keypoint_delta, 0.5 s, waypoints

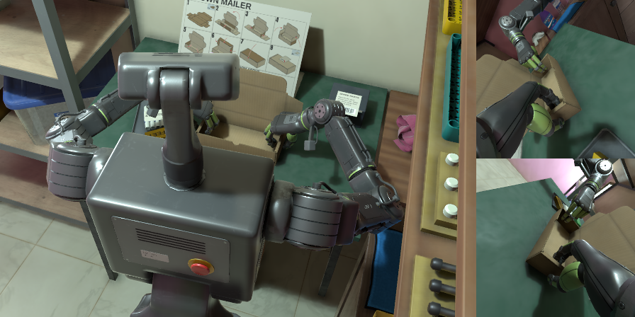R 145 1019 965, -2 98 19, -94 -9 33, 20, tips 14 32 124, 23 66 125, 7 67 125, -10 42 57, -22 41 51. L -86 1011 1020, 14 98 15, -95 9 28, 19, tips 14 -28 124, 23 -61 125, 6 -63 125, -10 -42 57, -22 -41 51. Base. Camera 1889, 1 75 66, 100 -2 0

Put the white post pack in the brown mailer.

R508448497506502493492500503t501492500i500502501m500501501r500499507l502498507 L498442508413509462553497523t501534500i500462501m500463501r500501507l501501506 B500500500
